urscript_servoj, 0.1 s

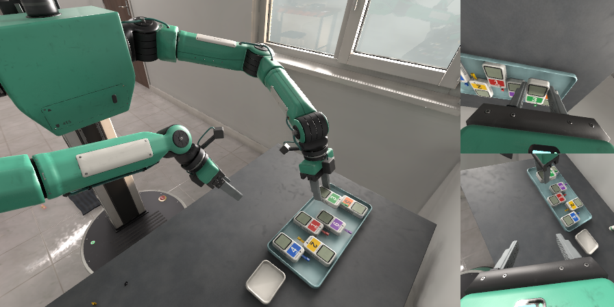R joints 85 9 -103 98 -132 52 32, 580 163 111, 44 47 -77, 89 -36 29, 80. L joints 73 49 -85 78 -113 61 -145, 746 383 53, 38 2 -92, -2 100 1, 44. Torso joints 634. Camera 902 -141 589, -57 53 -63, 70 72 -2
servoj([1.4881, 0.1631, -1.7943, 1.7184, -2.2958, 0.9017, 0.5640]) # right
rq_move(69) # right
servoj([1.2754, 0.8575, -1.4819, 1.3649, -1.9670, 1.0705, -2.5357]) # left
rq_move(153) # left
set_torso([0.634])

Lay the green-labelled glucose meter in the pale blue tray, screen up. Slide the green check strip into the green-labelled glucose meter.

servoj([1.2745, 0.8588, -1.4814, 1.3639, -1.9617, 1.0681, -2.5483]) # left
rq_move(186) # left
